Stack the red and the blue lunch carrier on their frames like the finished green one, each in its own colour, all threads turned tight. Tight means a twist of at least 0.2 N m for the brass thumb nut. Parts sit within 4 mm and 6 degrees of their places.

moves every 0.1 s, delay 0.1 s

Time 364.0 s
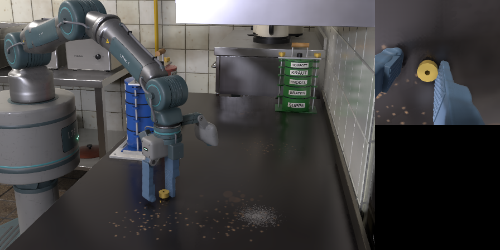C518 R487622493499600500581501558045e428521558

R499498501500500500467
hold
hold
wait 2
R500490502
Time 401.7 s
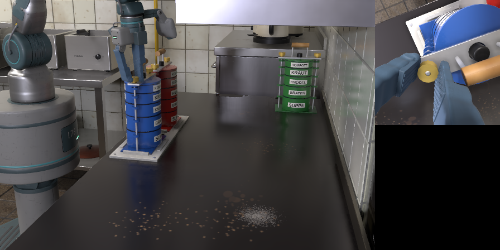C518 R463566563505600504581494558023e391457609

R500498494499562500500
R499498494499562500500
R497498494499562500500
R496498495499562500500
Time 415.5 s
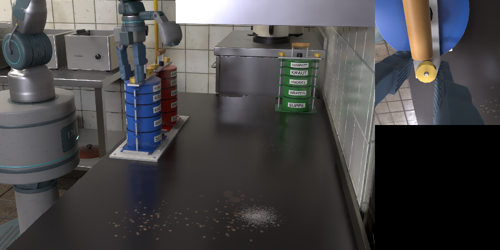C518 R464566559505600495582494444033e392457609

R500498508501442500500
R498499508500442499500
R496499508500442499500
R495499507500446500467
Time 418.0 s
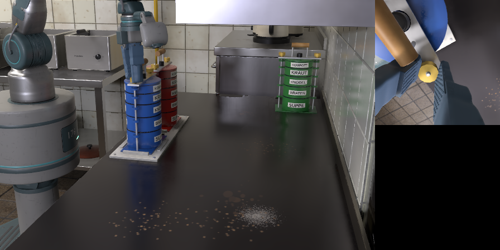C518 R463566558503600494552493415023e391456610

R502499502500475500500
R504499505500453500500
R504499507500441500500
R503498508500438500500
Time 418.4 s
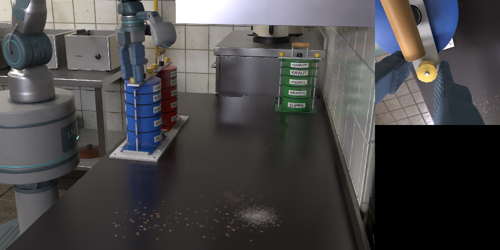C518 R464566559505600495577493436034e391457609

R501498509500437500500
R499499509500437500500
R496499508500438500500
R495499507500442500466
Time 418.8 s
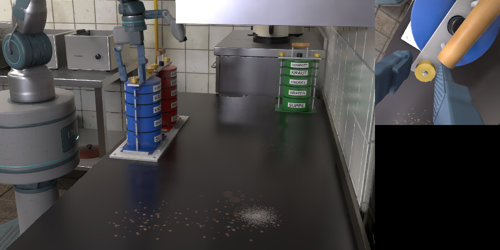C518 R464566562506600501598494519034e392457609

R496499505501462500500
R498499502
R498499501500498500500
R499498502
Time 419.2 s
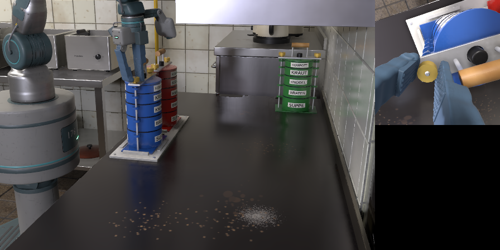C518 R463566563504600505573494568024e392457609

hold
R499498501500504500500
R500498500500523500500
R502498498500545500500
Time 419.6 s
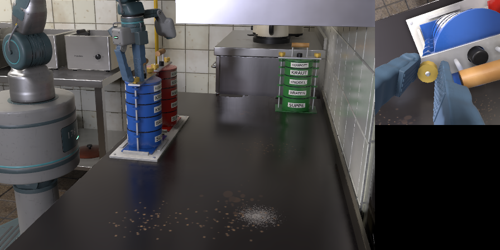C518 R463566563505600504574494567024e392457609

R502498495500556500500
R501498494500560499500
R499499494500560499500
R497499495499559500500
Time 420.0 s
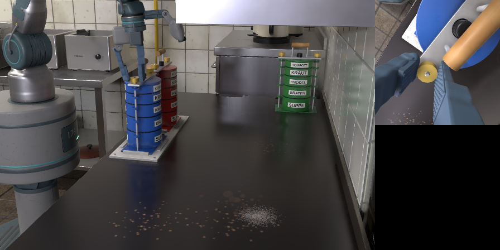C518 R464566561506600500600494504025e391457609

R496499495499558500500
R495499496500555500500
R495499498500536500500
R497499500499515500500
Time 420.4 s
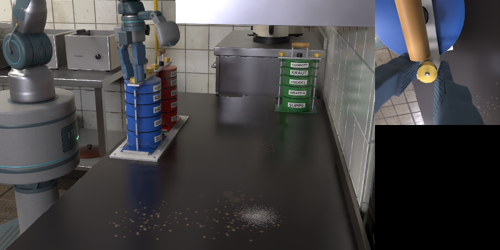C518 R463566559505600495571493430024e391456609

hold
hold
R499499501500499500510
R500499501500496500500
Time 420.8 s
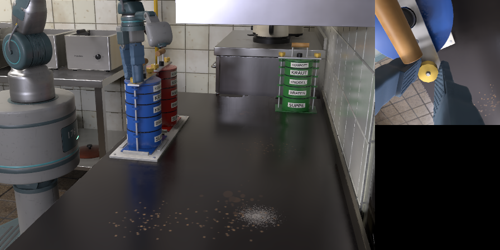C518 R463566559504600494561493421023e391456610

R501499503500476500500
R503499505500454500500
R502499508500442500500
R501499509500444500467
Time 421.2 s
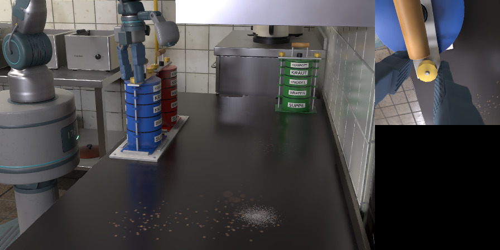C518 R464566559505600496583493444033e391456609

R499498506500463500500
hold
hold
hold
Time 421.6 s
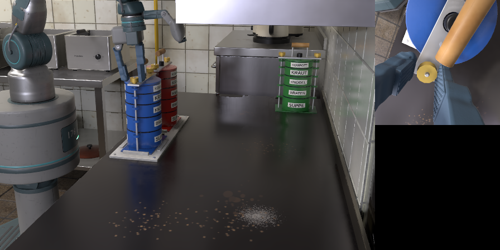C518 R464566561506600499600494495029e391456609

R499499501500500500500
R499499500500503500500
R499499499500517500500
R499499497500530500500
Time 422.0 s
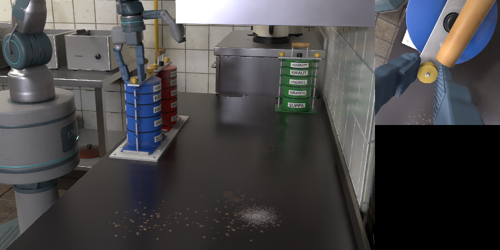C518 R464566561507600499600493494024e391456609

R499499498500525500500
hold
R499499501
hold
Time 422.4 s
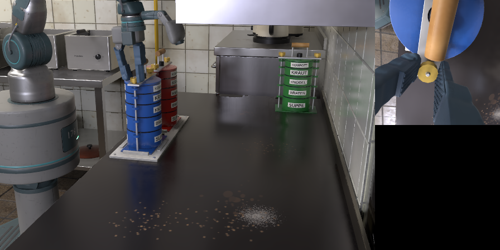C518 R464566560506600498594494466023e391456609

R499499501500502500510
R500499501
R501499500
hold
hold
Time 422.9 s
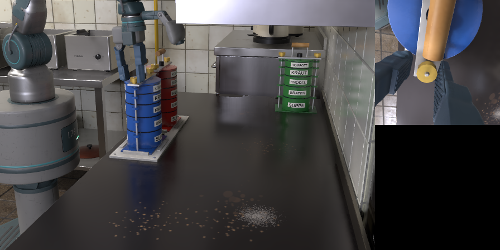C518 R464566560506600498593494465033e391457609

hold
hold
hold
R499489501
R499479501499499500500
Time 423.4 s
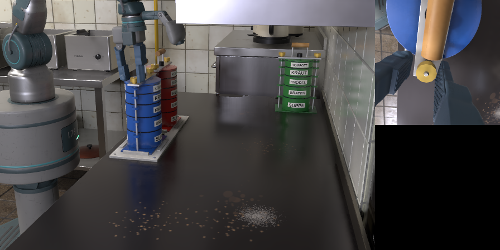C518 R464566560506600498593494464034e392457609

R496468501499494499500
R494464504499489498500
R497465513500483498500
R503471526500478499500
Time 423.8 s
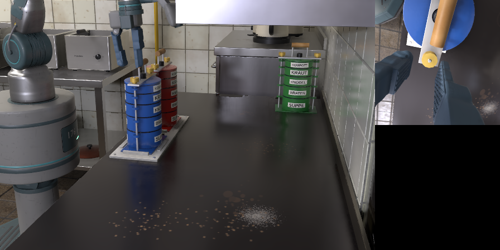C518 R463553561508600497596492474034e386455612

R510481540500474500500
R512490551500473501500
R512501557500473502500
R512509556500473501500
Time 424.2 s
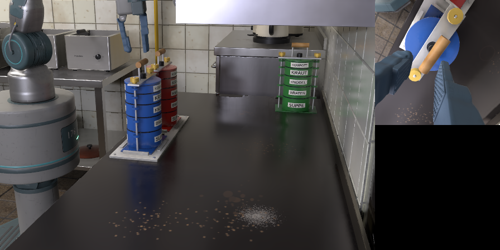C518 R467547578508600500599492511034e382453618

R511519547501476501500
R509525535501482501500
R505526519501489500500
R502521508
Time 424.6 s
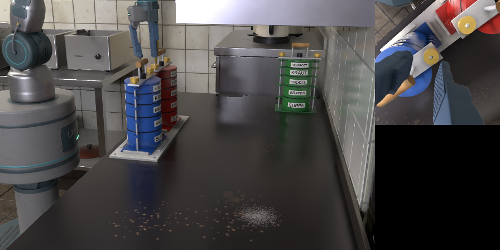C518 R472555595505600502591494540033e385453621

R499511502
R500503500500500500500
R499499500
hold
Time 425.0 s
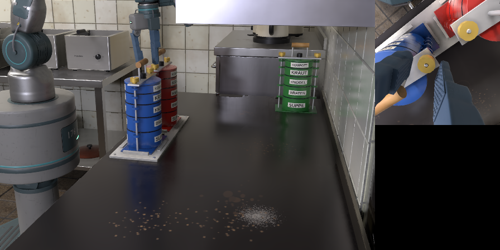C518 R472560595506600502590494542034e387454621

R499500501
R500503500
R500506499
R500509499
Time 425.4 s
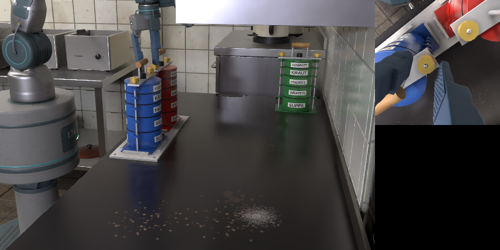C518 R473561595506600502590494542034e388454621

R499511500
R498509500500496500500
R498506501500492500500
R498503501500490499500
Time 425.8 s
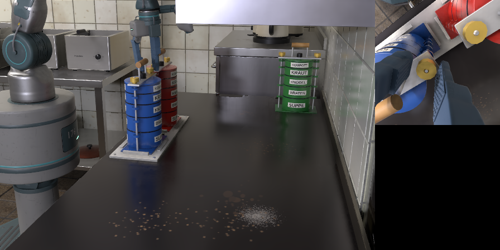C518 R472565595505600503589494546034e390455620

R497501501500491500484
R497499500500495500500
R498499500500498500500
hold
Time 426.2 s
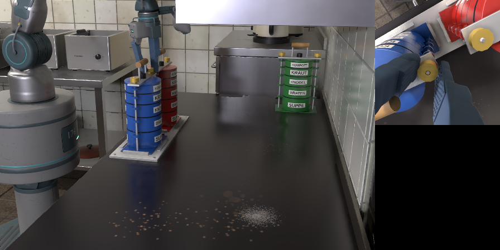C518 R472566595505600503584494554024e390455620

R499499500500504500500
R500499498500525500500
R500499495500547500490
R500499494500560500500
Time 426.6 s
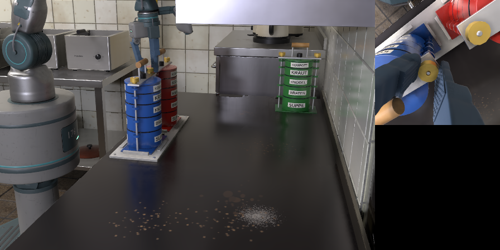C518 R472566595506600502594494534023e390455620

R499499493500562500500
R497499493499562500500
R496499494499562500500
R494499494499563500500
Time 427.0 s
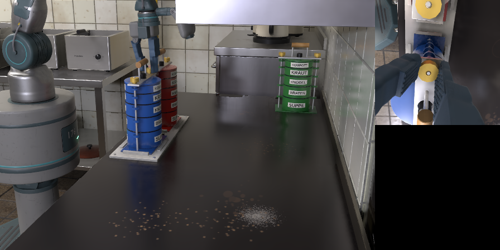C518 R472566592505600496586494449023e390455620

R494499495499559500510
R495499496499538500500
R498499497499511500500
R502499500500477500500
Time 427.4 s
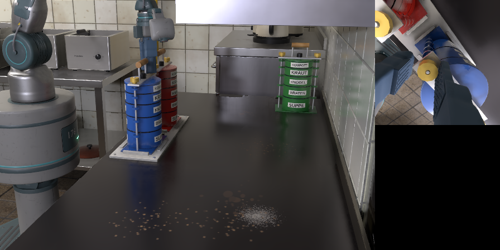C518 R470566590502600493536493407033e390455620

R505499504500452500500
R505499506500439500500
R504499508500437500500
R502499508500437500500
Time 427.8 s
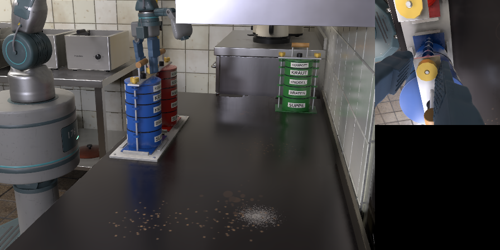C518 R472566592505600496586494449033e390455620

R500499508500438499500
R498498508501438499500
R496498507501442500485
R496499505500462500500
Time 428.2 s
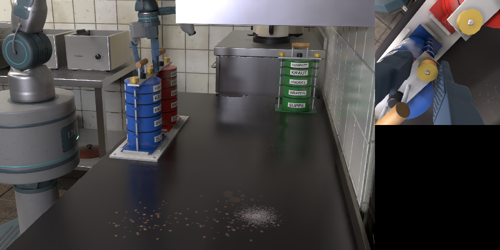C518 R472566595506600502594494534033e390455620

R497499502500485500500
hold
hold
hold
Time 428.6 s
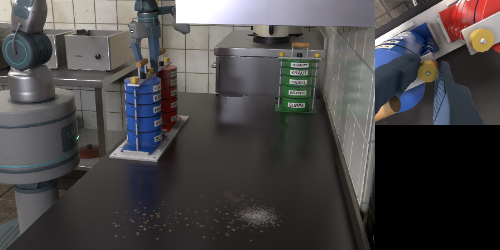C518 R472566595505600503584494554024e390455620

R499499500500504500500
R500499498500524500490
R501499495500547500500
R500499493500560500500
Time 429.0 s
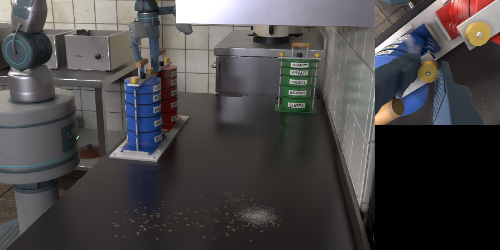C518 R472566595506600502594494534023e390455620

R499499493500562500500
R497498493499562500500
R496498493499562500500
R494498494499563500500
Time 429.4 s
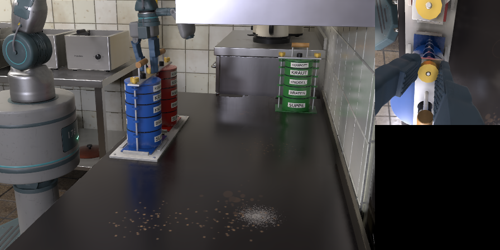C518 R472566592505600497586494450023e390455620

R494498495499559500510
R496498496499538500500
R498498497499511500500
R502499500500477500500
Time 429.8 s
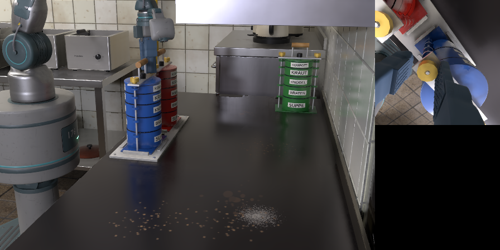C518 R470566590502600493536493407033e390455620

R505500504500452500500
R505499506500440500500
R503499508500437500500
R502499508500437500500
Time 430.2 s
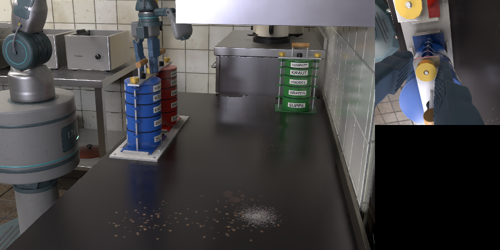C518 R472566592505600496585494448033e390455620

R501499508500437499500
R498499508501438500500
R495498507501442500485
R496499504500462500500
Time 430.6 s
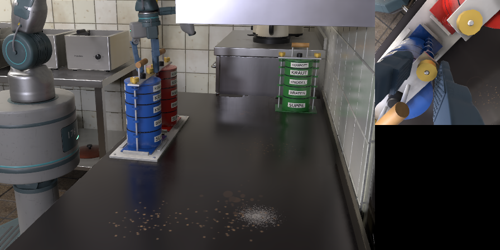C518 R472566595506600502594494534033e390455620

hold
R499499501500498500500
hold
hold
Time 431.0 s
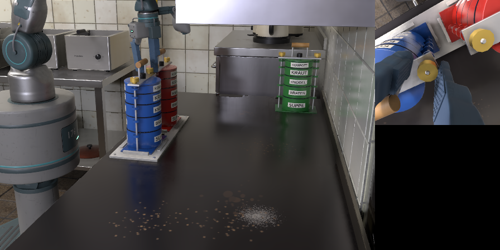C518 R472566595505600503584494554029e390455620

hold
hold
R500499500500504500500
R500499498500524500490
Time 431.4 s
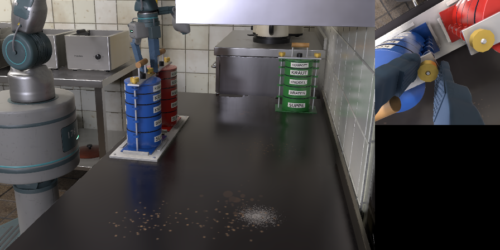C518 R472566595505600503584494554024e390455620

R501499496500547500500
R501499494500560499500
R499499494500562499500
R498499494500562499500
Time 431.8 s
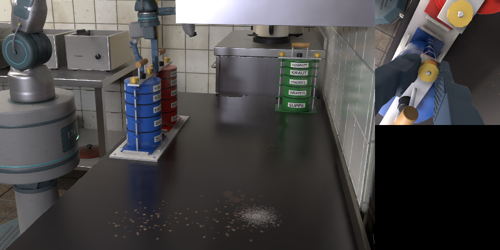C518 R472566593506600499599494491023e390455620

R497498494499563500500
R495498495499563500500
R495498496499559500510
R496498497500538499500
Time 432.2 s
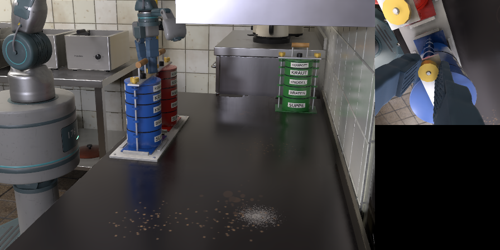C518 R471566591503600494556493418023e390455620

R499499498500511499500
R502499500500478500500
R504499503499452501500
R505499506499439500500
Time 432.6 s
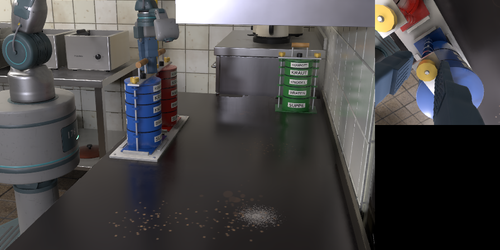C518 R471566590503600494555493417033e390455620

R503499507500437500500
R502499508500438500500
R500499508501438500500
R498499508501438500500
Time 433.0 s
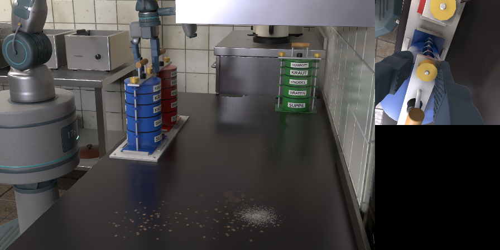C518 R473566593506600498599494491033e390455620

R496499507501441500485
R496499505500462499500
R497499502500485500500
hold
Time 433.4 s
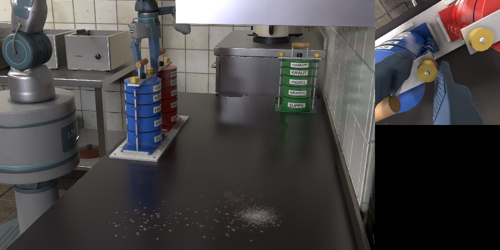C518 R472566596506600503584494554027e390455620

R499498500
hold
R499498500500504500500
R500498498500525499490
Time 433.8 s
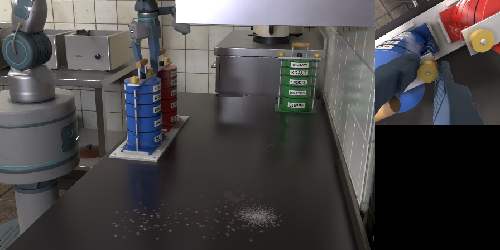C518 R472566596505600503584494554024e390455620

R501498495500547499500
R501498494500560500500
R499498493500562500500
R498498493499562500500
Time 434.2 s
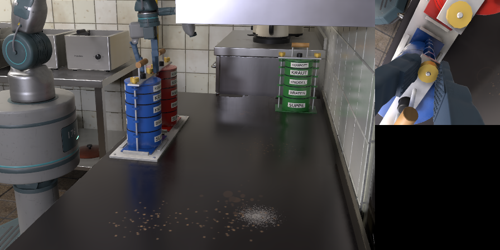C518 R472566594506600499599494491023e390455620

R496498493499562500500
R494498494499563500500
R494498495499559500510
R495498497499538500500
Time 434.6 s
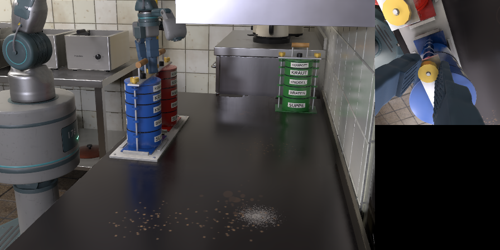C518 R471566591503600494556493418023e390455620

R498498497500515500500
R499499499
R500500500500500500500
hold
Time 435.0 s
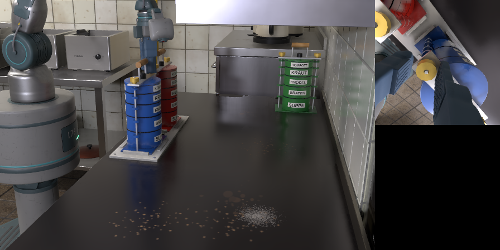C518 R470566590502600494536493407033e390455620

hold
hold
hold
R502499502500475500500
R504499504500450500500
